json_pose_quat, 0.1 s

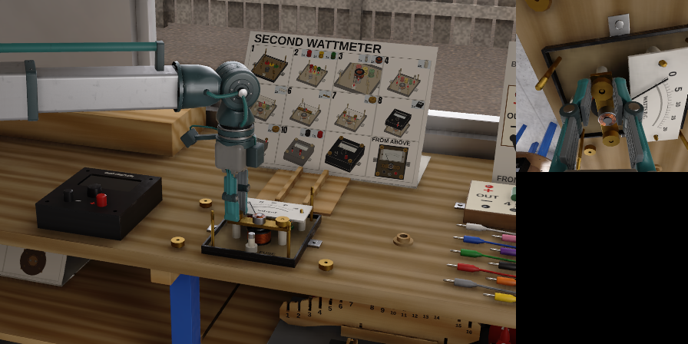R 804 430 64, 0 0 -100, 18 98 0, 23. Base. Camera 1167 -916 702, -22 90 -38, 97 24 1
{"arm": {"position": [0.804, 0.430, 0.064], "rotation": [0.001, -0.089, -0.996, -0.001], "gripper": 0.023}, "base": [0.000, 0.000, 0.000]}

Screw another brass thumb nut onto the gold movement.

{"arm": {"rotation": [0.001, -0.142, -0.990, -0.001], "gripper": 0.013}}
